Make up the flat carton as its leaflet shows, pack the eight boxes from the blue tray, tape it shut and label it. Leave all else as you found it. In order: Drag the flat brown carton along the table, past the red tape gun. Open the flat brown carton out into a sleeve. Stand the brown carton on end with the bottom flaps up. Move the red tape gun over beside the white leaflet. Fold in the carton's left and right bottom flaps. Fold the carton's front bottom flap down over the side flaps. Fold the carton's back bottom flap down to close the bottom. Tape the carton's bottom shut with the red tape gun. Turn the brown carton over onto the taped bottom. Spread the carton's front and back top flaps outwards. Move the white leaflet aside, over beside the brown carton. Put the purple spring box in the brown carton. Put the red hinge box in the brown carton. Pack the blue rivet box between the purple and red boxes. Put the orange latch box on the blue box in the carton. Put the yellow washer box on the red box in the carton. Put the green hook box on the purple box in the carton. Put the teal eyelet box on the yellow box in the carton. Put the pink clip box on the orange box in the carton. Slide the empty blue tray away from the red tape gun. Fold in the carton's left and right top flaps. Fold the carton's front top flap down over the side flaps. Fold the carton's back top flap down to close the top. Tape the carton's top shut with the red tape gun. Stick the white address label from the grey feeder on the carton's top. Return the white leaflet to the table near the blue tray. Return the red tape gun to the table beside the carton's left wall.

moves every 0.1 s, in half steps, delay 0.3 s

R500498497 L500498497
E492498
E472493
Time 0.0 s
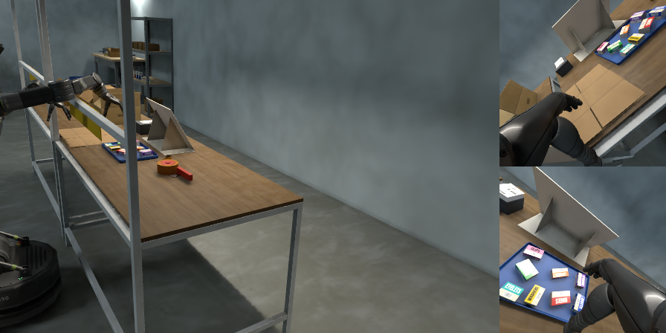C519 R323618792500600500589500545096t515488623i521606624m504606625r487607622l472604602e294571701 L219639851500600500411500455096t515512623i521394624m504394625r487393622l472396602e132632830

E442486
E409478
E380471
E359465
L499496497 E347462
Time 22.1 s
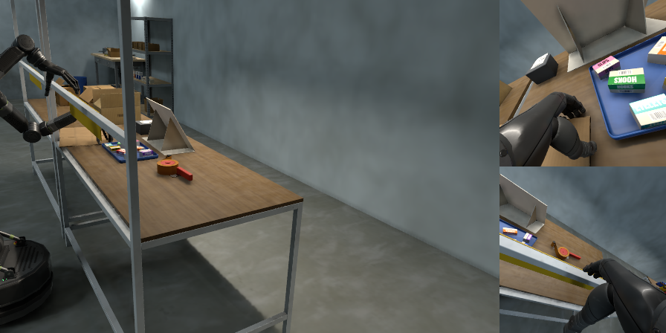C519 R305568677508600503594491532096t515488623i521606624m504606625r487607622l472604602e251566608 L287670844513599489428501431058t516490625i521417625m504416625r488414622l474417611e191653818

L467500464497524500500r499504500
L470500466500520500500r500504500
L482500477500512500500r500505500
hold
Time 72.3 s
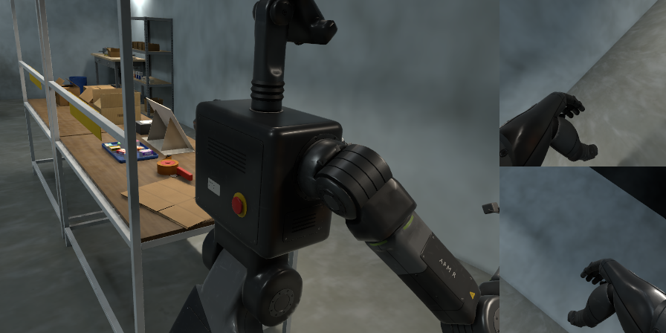C519 R690598477553566554545425548068t515505625i521588626m504589625r488589622l473588609e598609386 L600624588505600502407505464068t515495624i521411626m504411625r487411622l473409609e504605554

B564500499
B564501499
B562501500
B561500500
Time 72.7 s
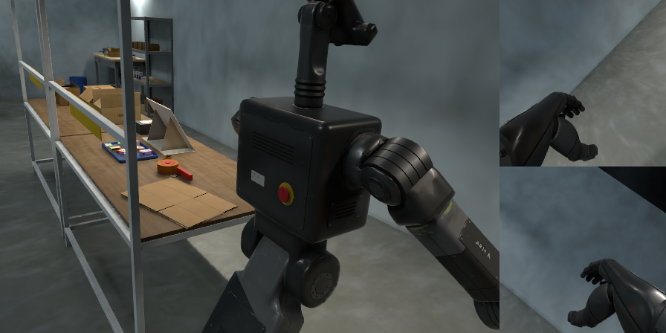C519 R713598493553566554545425548068t515505625i521588626m504589625r488589622l473588609e622609401 L623624604505600502407505464068t515495624i521411626m504411625r487411622l473409609e527605569

B560500500
B559500499
B557501500
B556501500
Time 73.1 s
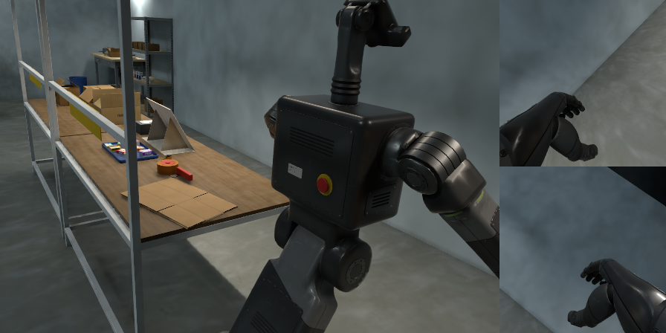C519 R736598507553566553545425548068t515505625i521588626m504589625r488589622l473588609e644609416 L646624618505600502407505464068t515495624i521411626m504411625r487411622l473409609e550605584

B555500500
B553500499
B551500499
B549501500
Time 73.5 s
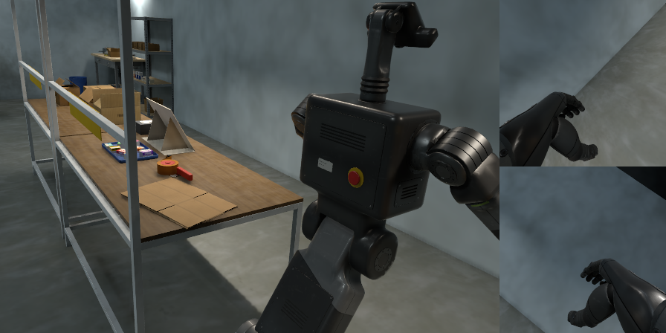C519 R756598521553566553545425548068t515505625i521588626m504589625r488589622l473588609e665609430 L667624632505600502407505464068t515495624i521411626m504411625r487411622l473409609e571605598

B548500500
B546500500
B544500500
B542501500
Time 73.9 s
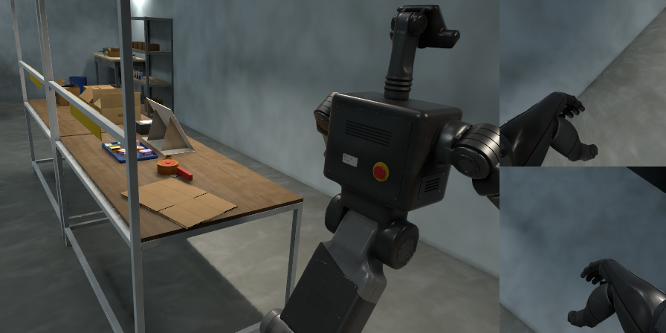C519 R775598532553566553546425548068t515505625i521588626m504589625r488589622l473588609e683609442 L685623644505600502407505464068t515495624i521411626m504411625r487411622l473409609e589605610

B540501499
B537500499
B535500500
B534500500
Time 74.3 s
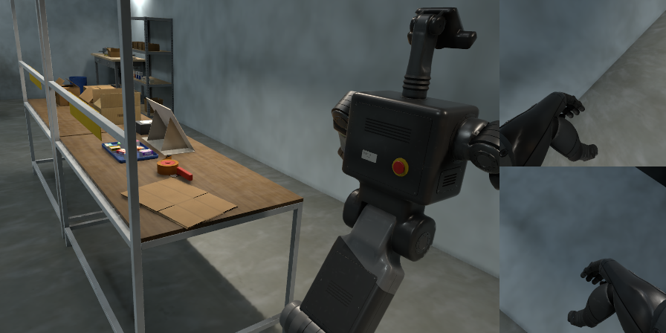C519 R790598543553566553546425548068t515505625i521588626m504589625r488589622l473588609e699609452 L701624654505600502407505464068t515495624i521411626m504411625r487411622l473409609e605605620

B531500500
B528500500
B526501500
B524501500
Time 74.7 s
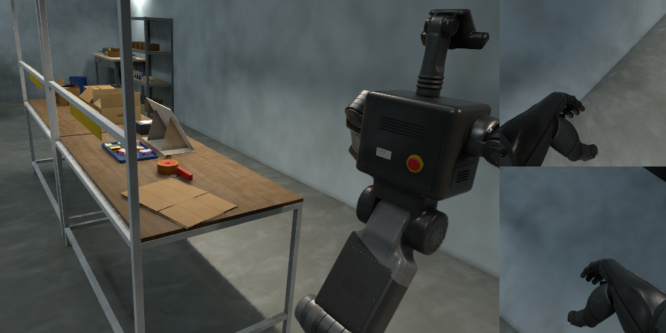C519 R803598551553566553546425548068t515505625i521588626m504589625r488589622l473588609e712609461 L714624662505600502407505465068t515495624i521411626m504411625r487411622l473409609e619605629

B521500500
B518500500
B516500500
B514500500
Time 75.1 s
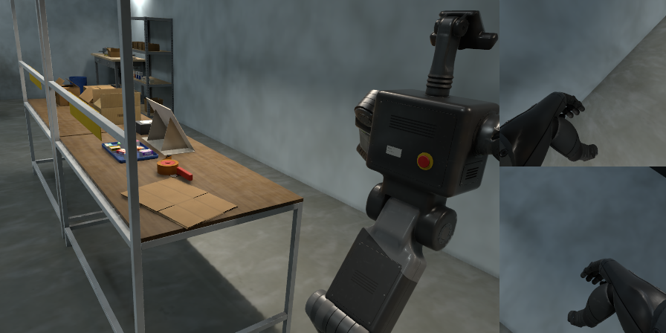C519 R812598557553566553546425548068t515505625i521588626m504589625r488589622l473588609e722609467 L723623668505600502407505465068t515495624i521411626m504411625r487411622l473409609e628605635

B512500500
B509500500
B506500500
B503500500
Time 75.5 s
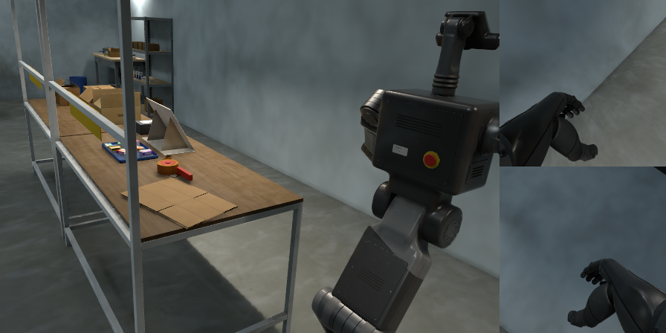C519 R817598560553566553546425548068t515505625i521588626m504589625r488589622l473588609e728609471 L728624672505600502407505465068t515495624i521411626m504411625r487411622l473409609e634605639

B502500500
B503499504
B508498510
B513496516
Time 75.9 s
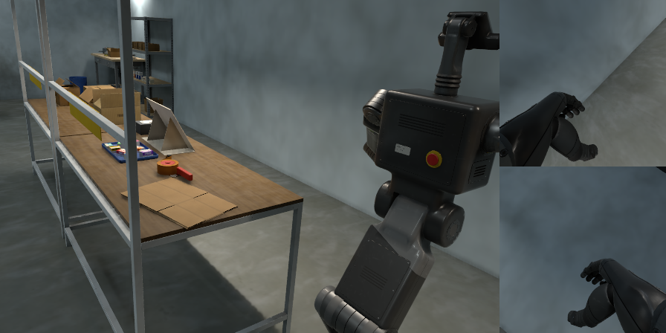C519 R819598562553566553546425548068t515505625i521588626m504589625r488589622l473588609e730609473 L730624673505600502407505465068t515495624i521411626m504411625r487411622l473409609e636605641

B518495521
B523494527
B528493533
B532491538
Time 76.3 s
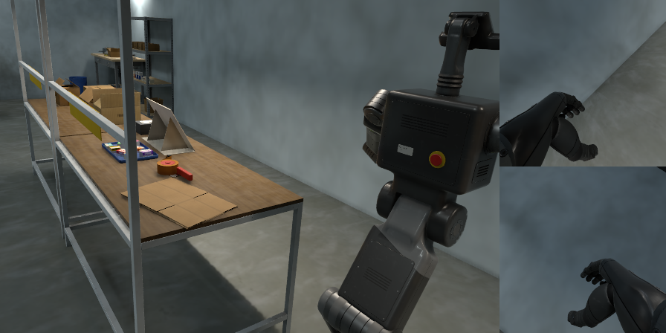C519 R822598569551566555544425549068t515505625i521588626m504589625r488589622l473588609e735609476 L729623677505600502408505461068t515495624i521411626m504411625r487411622l473409609e637605642

B536491542
B540490548
B544489552
B547488556
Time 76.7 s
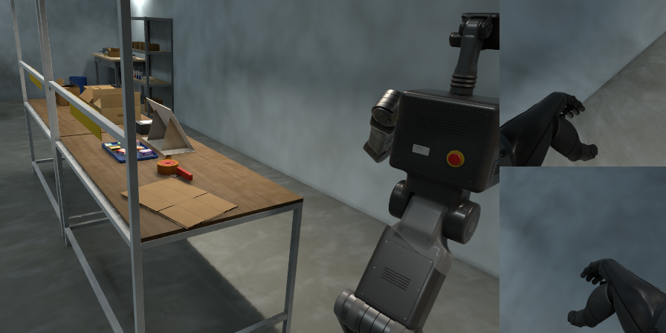C519 R830598591545566560539425553068t515505625i521588626m504589625r488589622l473588609e751609489 L726623690505600502412505452068t515495624i521411626m504411625r487411622l473409609e638605645

B551488560
B554488564
B557487567
B559487570
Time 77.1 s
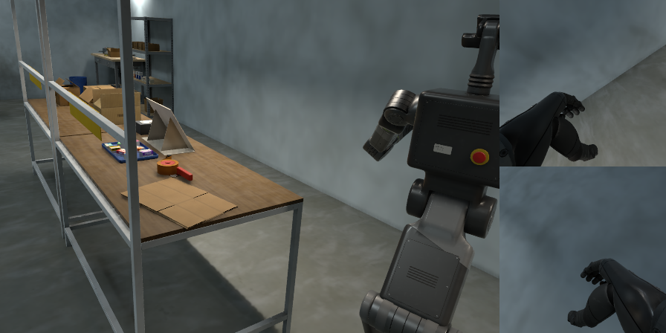C519 R837598628535566566530425559068t515505625i521588626m504589625r488589622l473588609e775609513 L719623708504600503421505439068t515495624i521411626m504411625r487411622l473409609e639605650

B560487572
B562486574
B564486576
B565486576
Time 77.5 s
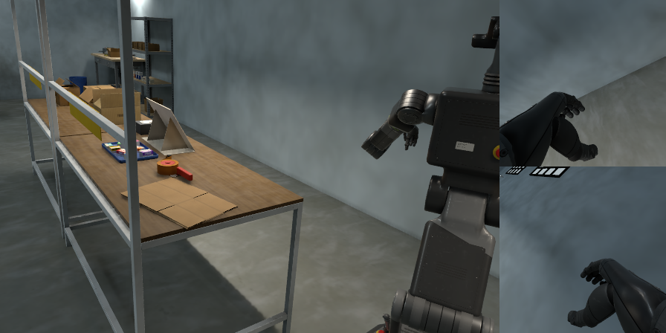C519 R838598676521566572517425564068t515505625i521588626m504589625r488589622l473588609e799609550 L706624731503600504435505424068t515495624i521411626m504411625r487411622l473409609e639605657

B566486578
B567485578
B566485578
B566485578
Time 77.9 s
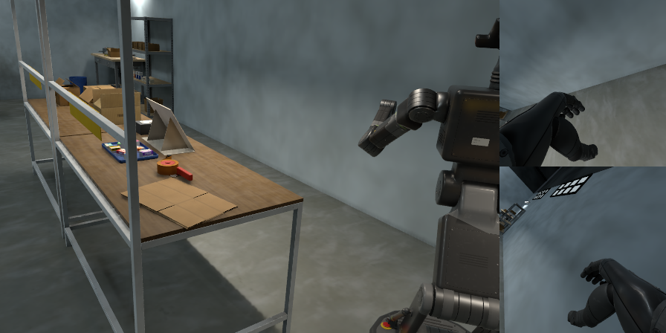C519 R827598727504566575502425566068t515505625i521588626m504589625r488589622l473588609e817609596 L686623751502600504454505411068t515495624i521411626m504411625r487411622l473409609e637605664

B564486576
B563487574
B561487572
B559487570
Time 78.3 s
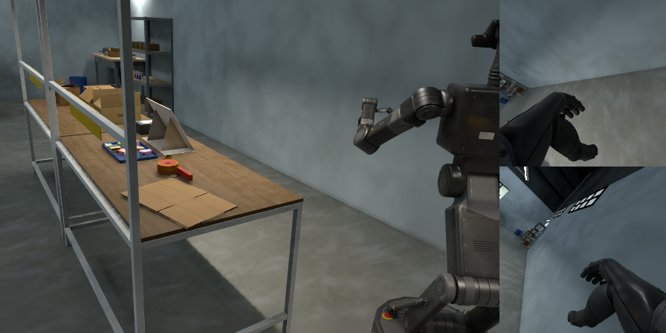C519 R803598777486566574487425565068t515505625i521588626m504589625r488589622l473588609e825609647 L661624767501600505476505403068t515495624i521411626m504411625r487411622l473409609e634605671

B555487566
B554487564
B552488561
B547489556
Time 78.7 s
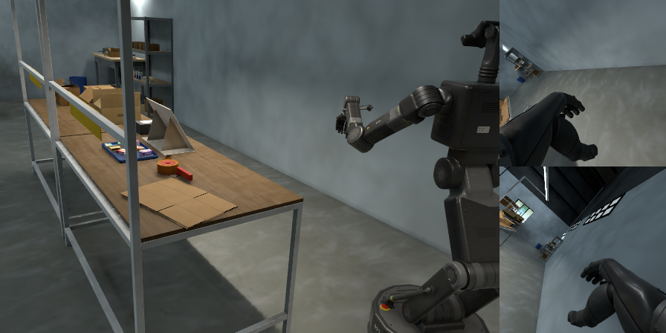C519 R772598817471566569473425561068t515505625i521588626m504589625r488589622l473588609e821609694 L635624777500600505497505400068t515495624i521411626m504411625r487411622l473409609e629605677

B544489552
B540490548
B536491543
B532492538
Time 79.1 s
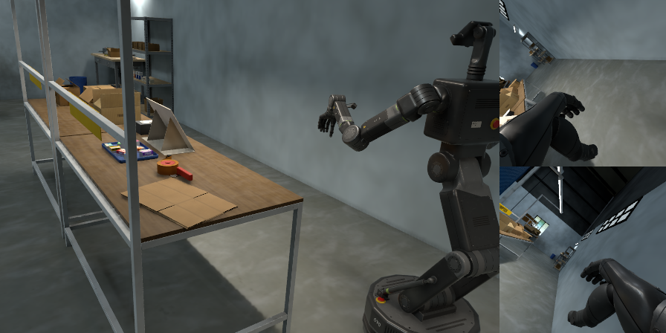C519 R741598844459566563463425555068t515505625i521588626m504589625r488589622l473588609e810609733 L613624780499600505515505401068t515495624i521411626m504411625r487411622l473409609e625605681

B527493533
B523494527
B518495522
B513496516
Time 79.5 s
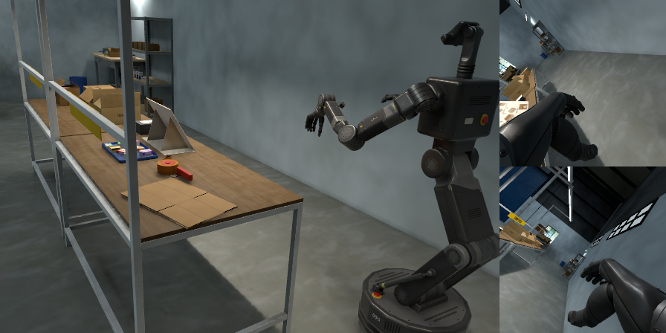C519 R716598859452566557457425550068t515505625i521588626m504589625r488589622l473588609e798609759 L597624780499600505527505404068t515495624i521411626m504411625r487411622l473409609e621605683

B508497510
hold
B502499504
B504497509
